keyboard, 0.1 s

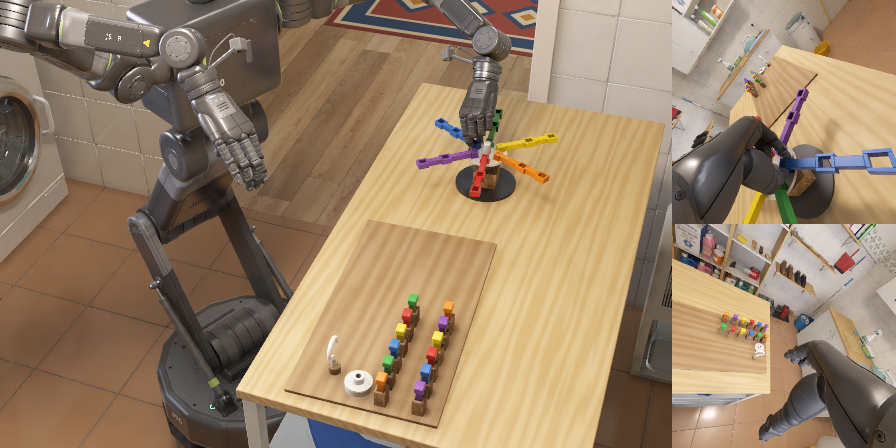R -200 974 1370, 0 100 0, 68 0 -73, 96, tips 15 -12 123, 21 106 124, 4 106 125, -13 107 122, -28 104 102. L 275 1247 1824, 9 99 -13, 45 8 89, 1, tips 4 -34 122, 17 -57 125, 7 -45 62, -10 -43 56, -22 -42 51. Base. Camera 1352, -2 63 78, 100 3 0

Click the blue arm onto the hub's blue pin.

L> a1 w1 x1
